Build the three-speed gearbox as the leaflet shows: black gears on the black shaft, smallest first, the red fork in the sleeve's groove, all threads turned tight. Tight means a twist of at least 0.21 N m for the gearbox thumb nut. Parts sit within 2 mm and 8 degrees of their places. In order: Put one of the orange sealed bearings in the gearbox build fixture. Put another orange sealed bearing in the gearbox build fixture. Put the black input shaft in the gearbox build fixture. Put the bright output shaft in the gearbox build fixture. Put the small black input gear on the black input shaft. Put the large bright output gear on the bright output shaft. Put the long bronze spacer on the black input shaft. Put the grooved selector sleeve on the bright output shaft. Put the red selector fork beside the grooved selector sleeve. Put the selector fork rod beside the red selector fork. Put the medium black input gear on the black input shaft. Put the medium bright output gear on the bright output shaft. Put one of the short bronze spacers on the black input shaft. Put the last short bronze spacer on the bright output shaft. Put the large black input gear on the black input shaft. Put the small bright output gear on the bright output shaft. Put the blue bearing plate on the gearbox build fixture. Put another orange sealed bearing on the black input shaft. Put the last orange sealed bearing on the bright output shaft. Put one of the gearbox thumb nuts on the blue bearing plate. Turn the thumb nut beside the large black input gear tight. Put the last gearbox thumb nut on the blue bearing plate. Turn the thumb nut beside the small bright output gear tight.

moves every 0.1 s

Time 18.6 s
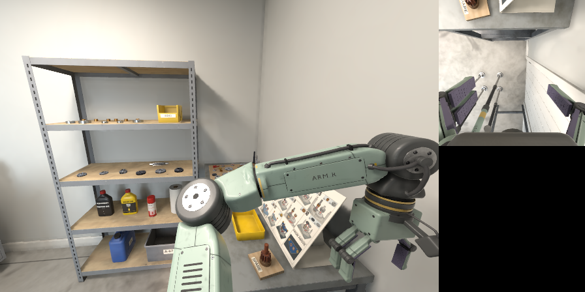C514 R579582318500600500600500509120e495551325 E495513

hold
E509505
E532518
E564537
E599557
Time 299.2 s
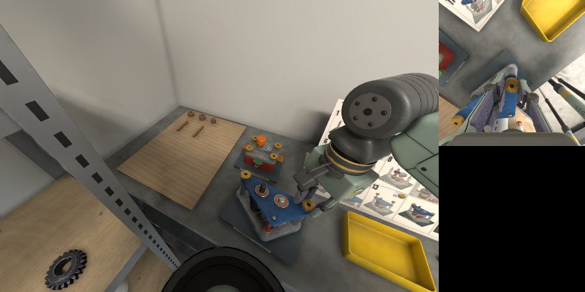C545 R553588293500600500521500402026e577547208 E503544

R500500501500557500500e500499500
R500500501500557500500e501501501
R500500501500556500500e500499500
R500500501500553500500e502502501
R500500501500536500500e504505502
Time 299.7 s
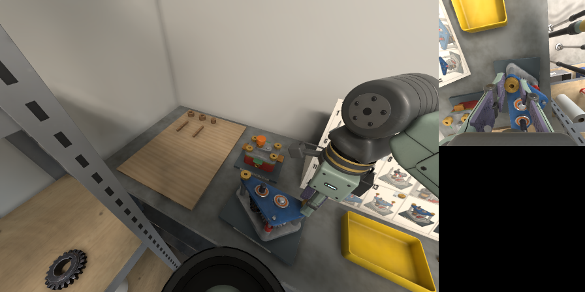C545 R553588293500600500430500429026e577546208 E503544

hold
hold
hold
R500500501500498500510e498497498
R500500501500493500509e497495498
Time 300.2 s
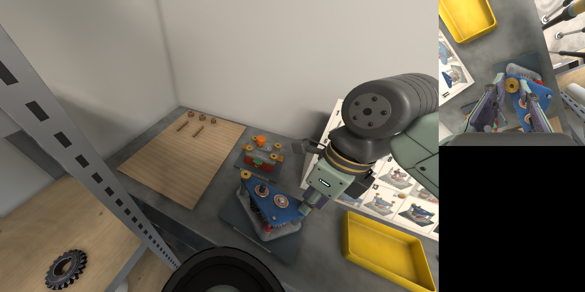C545 R553588293500600500421500438027e578547209 E503544

R500500500500474500500e502503501
R500500500500454500500e509514505
R500500500500444500500e509515506
R500500500500442500500e504507503
R500500500500443500500e500499499
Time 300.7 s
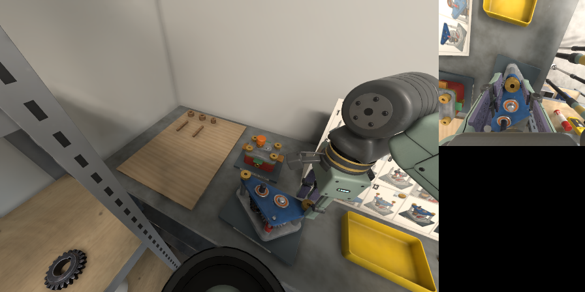C545 R553588293500600500485500401035e580551210 E503544

R500500500500443500500e499498499
R500500500500442500500e502503501
R500500500500441500500e501503501
R500500500500443500500e500501501
R500500500500443500500e499499500
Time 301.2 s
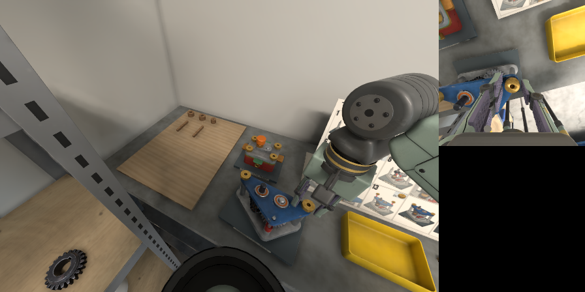C545 R553588293500600500577500436035e580551210 E503544

R500500500500443500500e499497499
R500500500500443500500e499498499
R500500500500443500500e498497499
R500500500500443500500e500501501
R500500500500442499500e502503502
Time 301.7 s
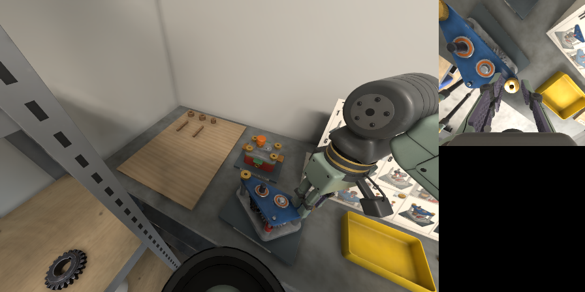C545 R553588293500600500594500534035e580551210 E503544

R500500500500443500500e502503501
R500500500500443500500e499498499
R500500500500442500500e499498499
R500500500500441500500e499498498
R500500500500442500500e501502500
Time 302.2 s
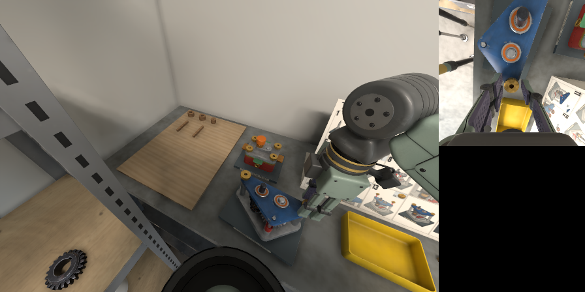C545 R553588293500600500520500598035e580551210 E503544

R500500500500442500500e500500500
R500500500500442500500e500499500
R500500500500443500500e500499499
R500500500500443500500e501501500
R500500500500442500500e500500499
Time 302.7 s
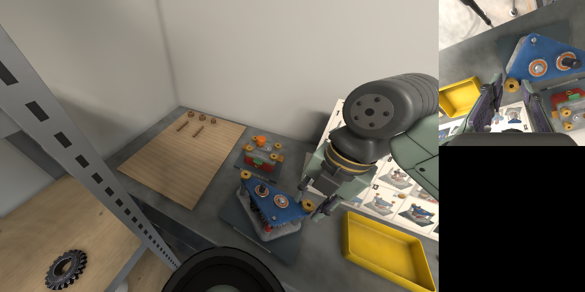C545 R553588293500600500426500568035e580551210 E503544

R500500500500442500500e503505502
R500500500500442500500e511519510
R500500500500446500465
R500501500500466500500e511521512
R500501500500494500500
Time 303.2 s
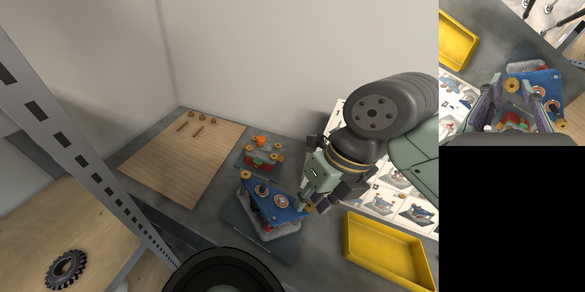C545 R553588293500600500401500484035e585560215 E503544

R500500500500524500500
R500499500500545500500e485472484
R500499500500556500500e478462480
R500500500500557500500e482471485
R500500500500558500500e491487493
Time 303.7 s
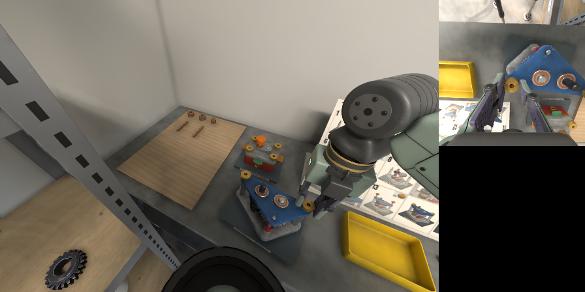C545 R553588293500600500416500554026e578547209 E503544

R500500500500557500500e497496497
R500500500500558500500e501502500
R500500500500558500500e500500500
R500500500500558500500e501502500
R500500500500558500500e500501500
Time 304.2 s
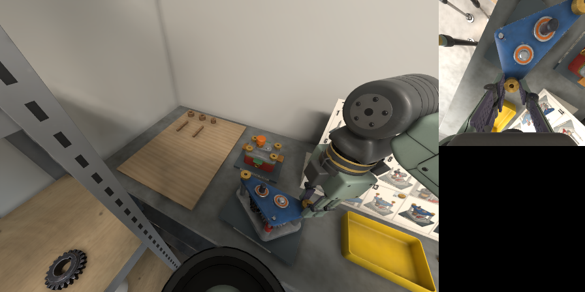C545 R553588293500600500503500600026e577547208 E503544

R500500500500557500500e499499500
R500500500500557500500e500499500
R500500500500558500500e500500501
R500500500500557500500e501501501
R500500500500557500500e500500501
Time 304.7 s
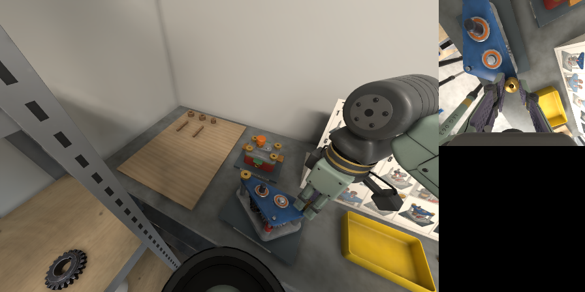C545 R553588293500600500587500549026e577547208 E503544

R500499501500558500500e500499501
R500499501500557500500e501500502
R500499501500558500500e500499501
R500499501500558500500e501500501
R500499501500559500500e500500501
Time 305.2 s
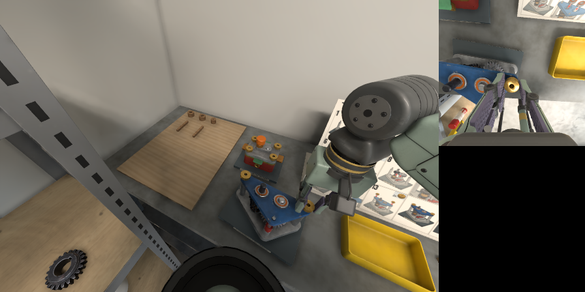C545 R553589293500600500586500450026e577547208 E503544

R500499501500557500500e499498500
R500499501500558500500e500499501
R500499501500557500500e500499501
R500499501500558500500e501501502
R500499501500558500500e500500501
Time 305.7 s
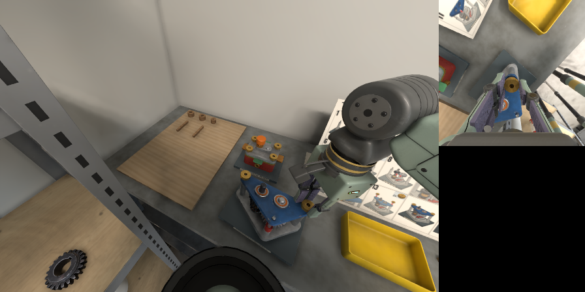C545 R553588293500600500502500400026e577547208 E503544

R500499501500557500500e500499501
R500499501500557500500e501500502
R500499501500555500500e501501502
R500499501500535500500e501501502
hold
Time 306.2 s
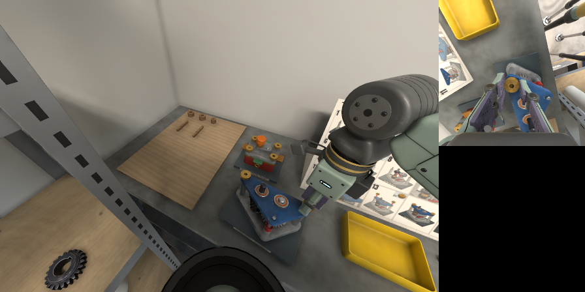C545 R553588293500600500422500437026e578547208 E503544

hold
hold
R500499500500498500510
R500499500500493500509e500500501
R500499500500474500500e501500502
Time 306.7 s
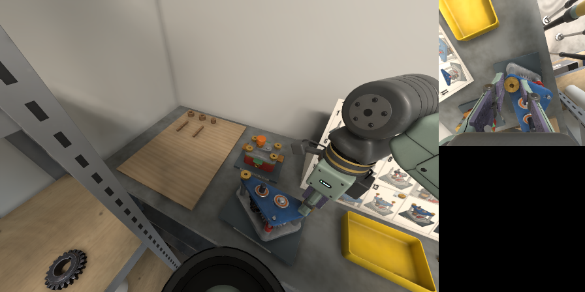C545 R553588293500600500426500433032e578547208 E503544

R500500500500454500500e506509505
R501500500500444500500e508512506
R501500500500443500500e504507504
R500500500500443500500e501502502
R499500500500442500500e499499500
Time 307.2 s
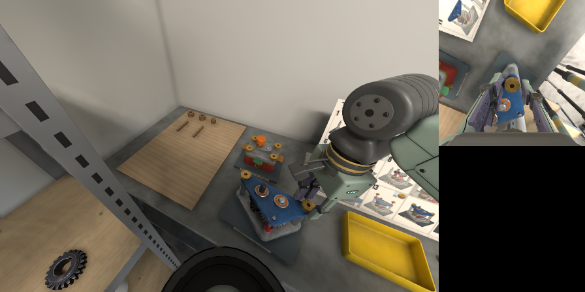C545 R553588293500600500515500401035e580551210 E503544

R500500500500443500500e501501501
R500500500500442500500e502503502
R500500500500443500500e501502501
R500500500500442500500e499498499
R500499500500442500500e499498499
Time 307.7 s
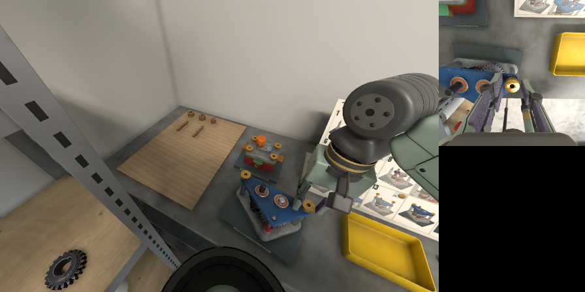C545 R553588293500600500593500462035e580551210 E503544

R500500500500443499500e498496499
R500500500500442499500e500500500
R500500500500441500500e500500500
R500500500500443501500e501502500
R500500500500443500500e500500500
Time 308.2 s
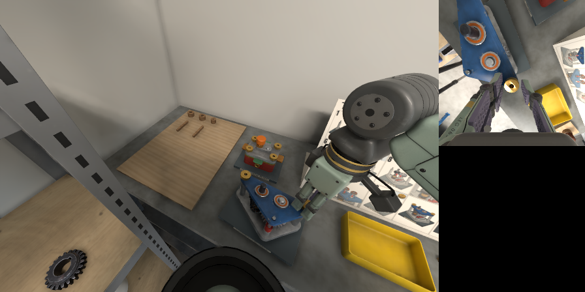C545 R553588293500600500580500560035e580551210 E503544

R500500500500442500500e501502500
R500500500500443500500e499499499
R500500500500443500500e501501500
R500500500500443500500e500499500
R500500500500442500500e501501500
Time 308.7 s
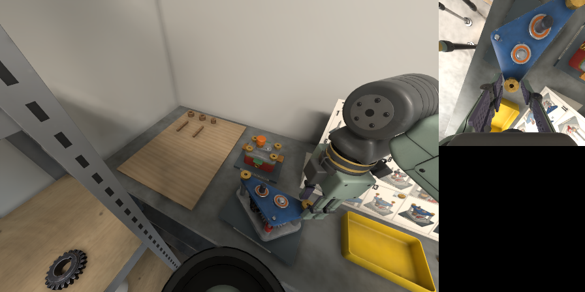C545 R553588293500600500490500599035e580551210 E503544

R500500500500441500500e499499499
R500500500500442500500e499498498
R500500500500443500500e499498499
R500500500500442500500e502503501
R500500500500443500500e504507503
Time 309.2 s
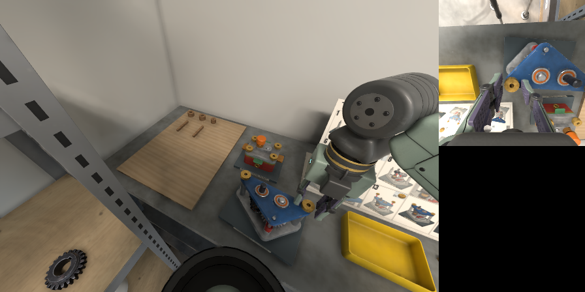C545 R553588293500600500409500542035e580551210 E503544

R500500500500442500500e510517509
R500500500500447500465e514525514
R500501500500467500500
R500500500500493500500
R500500500500523500500e492485491
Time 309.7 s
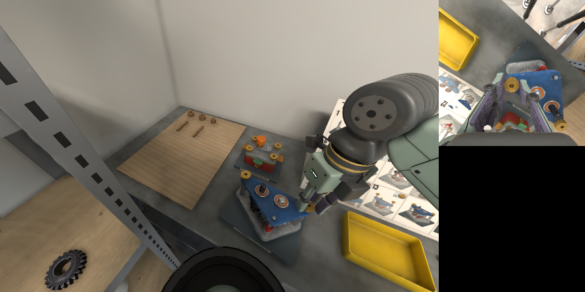C545 R553588293500600500401500488027e585559214 E503544

R500499500500546500500e484470483
R500499500500557500500e479463481
R500499500500558500500e484473487
R500499500500557500500e493489495
R500499500500558500500e498498499
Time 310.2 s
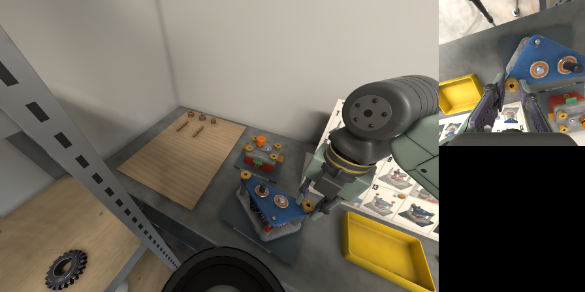C545 R553589293500600500436500577026e578547208 E503544

R500499500500558500500e499498500
R500499500500558500500e500499500
R500499500500558500500e500499500
R500499500500558500500e499499500
R500499500500559500500e500501501
